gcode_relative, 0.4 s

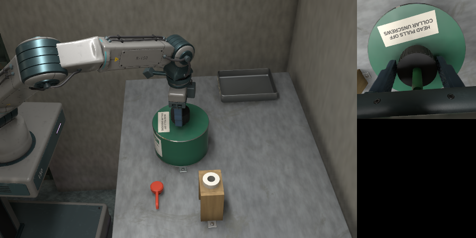R 597 61 144, 0 1 -100, 7 100 1, 63. Camera 686 -874 993, -7 73 -68, 100 7 -3

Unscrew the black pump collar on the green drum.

G91 G1 X0.6 Y-0.6 Z0.6 A0.1 B-0.1 C-6.5 S69.0
